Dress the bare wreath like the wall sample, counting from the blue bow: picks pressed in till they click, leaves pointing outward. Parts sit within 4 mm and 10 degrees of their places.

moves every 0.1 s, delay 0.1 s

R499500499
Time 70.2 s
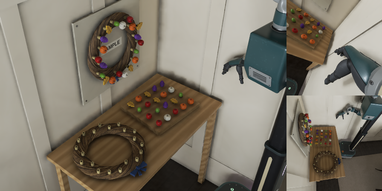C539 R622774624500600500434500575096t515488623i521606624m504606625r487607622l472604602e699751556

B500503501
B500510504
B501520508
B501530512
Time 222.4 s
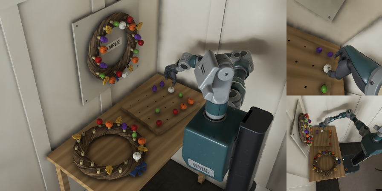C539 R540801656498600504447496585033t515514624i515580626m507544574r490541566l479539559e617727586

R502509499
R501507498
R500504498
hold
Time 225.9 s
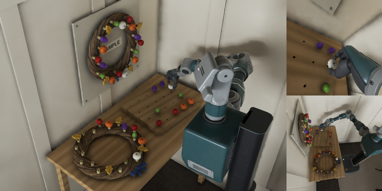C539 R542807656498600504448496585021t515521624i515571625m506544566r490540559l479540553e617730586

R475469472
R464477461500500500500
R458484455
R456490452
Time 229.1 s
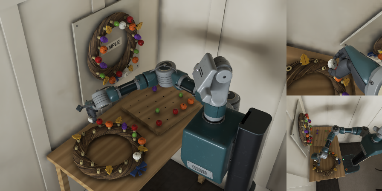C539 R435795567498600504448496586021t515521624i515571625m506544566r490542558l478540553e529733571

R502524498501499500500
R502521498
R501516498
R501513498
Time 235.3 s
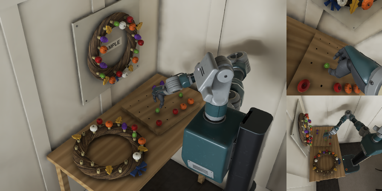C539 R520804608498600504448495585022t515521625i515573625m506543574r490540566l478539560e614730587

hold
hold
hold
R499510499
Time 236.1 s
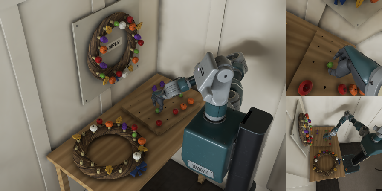C539 R519812608498600504448495585022t515521625i515573625m506543574r490540566l478539560e611731588

R500508498
R500504499
hold
hold
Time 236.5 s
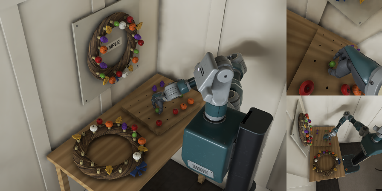C539 R519815608497600503448496585022t515521625i515573625m506543574r490540566l478539560e610732588

hold
Rt500507500i500495500
Ri500490500
Rt500507499i500489500
Rt500506500i500495500
Ri500496500
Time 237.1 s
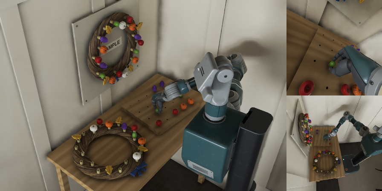C539 R519815608497600503448496585011t515528624i515564625m506543574r490540566l478539560e610732588

Rt500500499
Rt500503498i501493498m500500498r500500498l501500498
Rm500500497r500500497
Rt500507499i501493498m500500497l501500497
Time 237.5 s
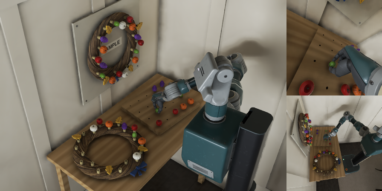C539 R519815608497600503448496585010t515528624i516562625m506543573r490540565l479539559e610732588

Rm500500497r500500497
Rm500500497r500500497l500500498
Rt501507499m500500497l500500498
Rm500500497r500501498l500500498
R500496498m500500497r500501498l500501498
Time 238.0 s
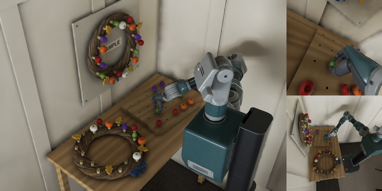C539 R519815608497600503448496585009t515529624i516562625m506544569r490540561l479540555e610732588

R500489498t501507498
R500478499
R499467498m500501499r500501499l500501499
R490462494
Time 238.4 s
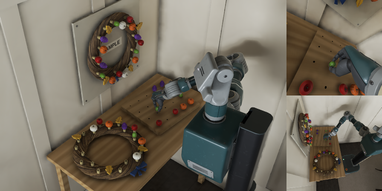C539 R519810608497600503448496585009t515529624i516562625m506544566r490541559l478541554e612731588

R476465487500499499500e485490506
R461472480
R449480475
R445488473
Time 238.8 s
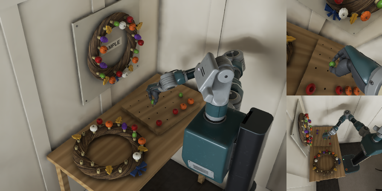C539 R510795604497600503447496585009t515529624i516562625m506545566r490542558l478541553e606728589

R443492472e438497505
R443494471501500500500e436497500
R443495471e436498495
R443497471e440498491
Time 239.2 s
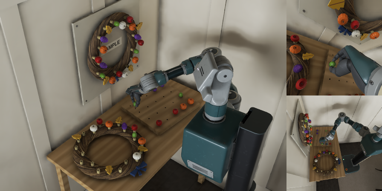C539 R486791593498600503447496585009t515529624i516562625m506545566r490542558l478541553e580727592

R443497471e441499486
R443498471e441500481
R443499471e444502477
R442499471e445501472
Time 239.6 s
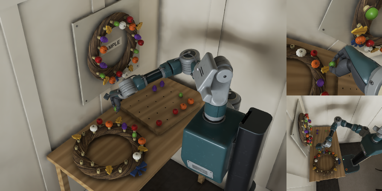C539 R462790581498600503447496585009t515529624i516562625m506545566r490542558l478541553e554727587

R442499471
R444500472
R449502474
R458503479
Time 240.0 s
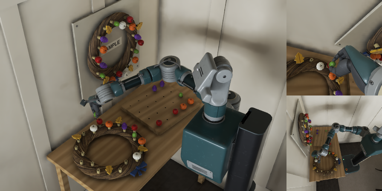C539 R437789569498600503448496585009t515529624i516562625m506545566r490542558l478541553e531729573

R471505485
R484507492
R494508497
R499507499
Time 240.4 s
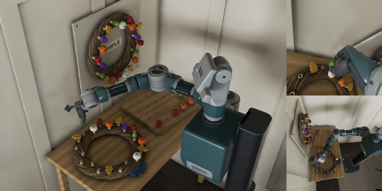C539 R424791562498600503447496585009t515529624i516562625m506545566r490542558l478541553e519732562

R501505499
R501503499t502507499
hold
hold
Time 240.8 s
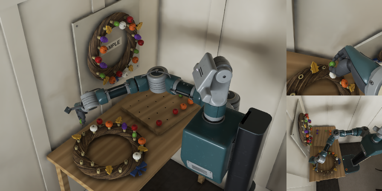C539 R423793562498600503448496585009t515529624i516562625m506545566r490542558l478541553e519734561

R500511499e498501497
R501521499e497506496
R501525500501501500500
R501522500
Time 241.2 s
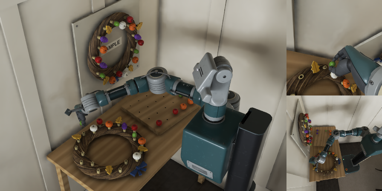C539 R423797562497600503447496585009t516529625i516562625m506545566r490542558l478541553e519735560

R501517499
R501513499
R500510499
R500508499
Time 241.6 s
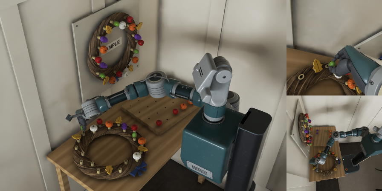C539 R423805563497600504448495585009t516529625i516562625m506545566r490542558l478541553e518739559

hold
R501502499
hold
hold
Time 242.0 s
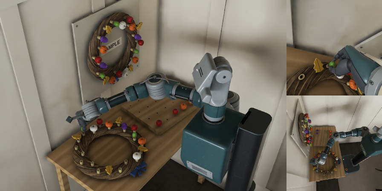C539 R423807563497600504448495585009t516529625i516562625m506545566r490542558l478541553e518740559

R501503499t500503499i500497499
R500505499t499500500i500499500
R500505499t500499500i500501500
R500503498t500498500i500502500
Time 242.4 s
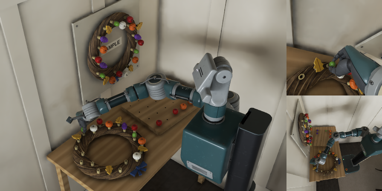C539 R423808563497600504448495585010t516528625i515563625m506545566r490542558l478541553e518741558

R501501498t500498500i500502500
R501498498t500497500i500503500
R501491498t500493500i500509500m500499503r500500502l500499502
R502485497m500499505r500498503l500499504
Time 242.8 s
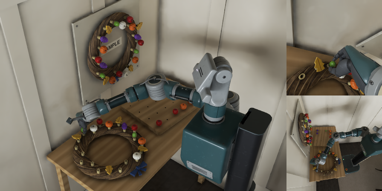C539 R423808563497600504448495585014t516526625i516565626m506545566r490542558l478541553e518741558

R504483493t499496500m500500504r500497504l500500503
R506486489m500500505r500498504l500500502
R507492488m500500504r500500502l500500502e501490503
R507499488r500501503l501498503
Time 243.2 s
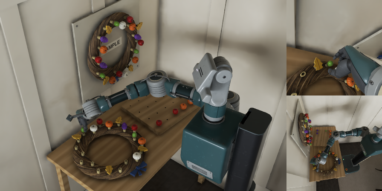C539 R425802560497600504448495585023t515520625i515573625m506544571r490539563l478541556e519738560

R505505491
R503509495
R501510497
R500509498
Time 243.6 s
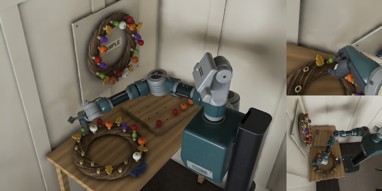C539 R427803557497600504448495585023t515520625i516573625m506544574r490540565l479539559e519738561

R501510498
R501512498i500499500
hold
hold
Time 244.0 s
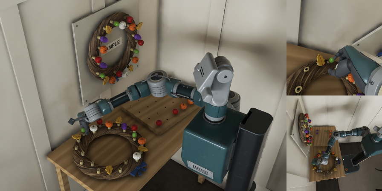C539 R426804557496600505448493585023t515520625i515574625m506544574r490540565l479539559e519739560

R502510498498500498500
Ri500499501
hold
hold
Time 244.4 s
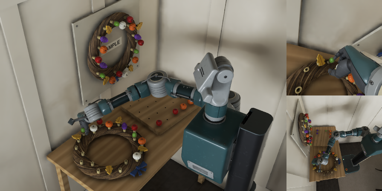C539 R426804557496600505448493585024t515520625i514574625m507544574r490540565l479539559e519739560

hold
R502508498
R501498499t500499499i501498500
R502487500t500499500
R507482505i501498500
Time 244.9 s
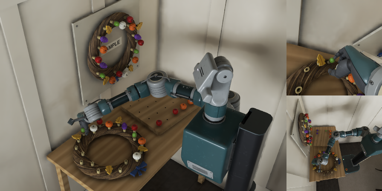C539 R426804557497600505448494585024t515520625i515576626m507544574r490540565l479539559e519739560

R515484512
R528491523i500501500e525487528
R537494532500499500500e534487535
R543496538e542490537
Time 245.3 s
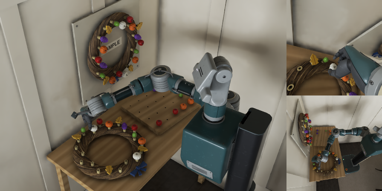C539 R432798562497600504448495585025t515519625i515574626m507544574r490540565l479539559e525734568

R546498540e545493534
R547499541500499500500e548492531
R547500540
R547501540500499499500
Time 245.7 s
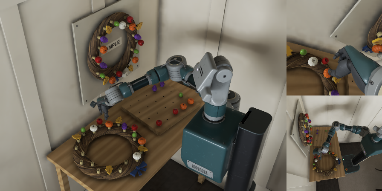C539 R451797580497600504447495585025t515519625i515575626m507544574r490540565l479539559e545731582

R546500540500499500500
R546501540499499500500e552495515
R547501541500499500500e551494511
R546502541500499500500e552493508
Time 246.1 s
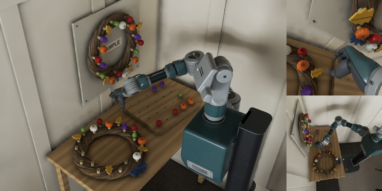C539 R471797597497600504446495584025t515519625i515575626m507544574r490540565l479539559e567730590

R547503541500499500500
R546502541500499500500
R546502541500499500500
R546503541500499500500e543497496
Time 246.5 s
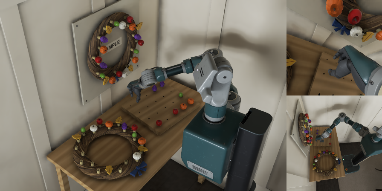C539 R491798615497600504444495583025t515519625i515575626m507544574r490540565l479539559e588729592

R546503541500499500500e537496495
R545504542500499500500e533497494
R543505543500499500500e527499494
R536504543
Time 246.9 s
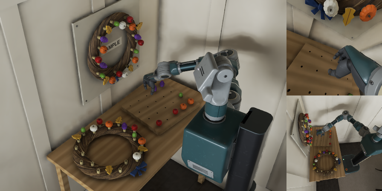C539 R510799633497600503443496582025t515519625i515575626m507544574r490540565l479539559e604728590

R528504541501499500500
R511505534
R495505527501499500500
R484505519
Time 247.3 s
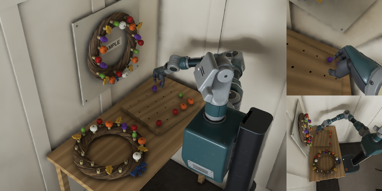C539 R522801651498600504442496581025t515519625i515575626m507544574r490540565l479539559e607729589

R483507514
R489508507
R496507502
R501505499
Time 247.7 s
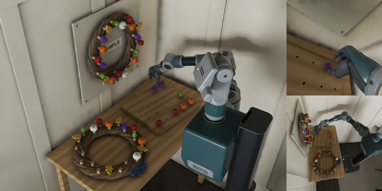C539 R516804658498600504441496581025t515519625i515575626m507544574r490540565l479539559e598731591

R501503499
hold
hold
R500500498
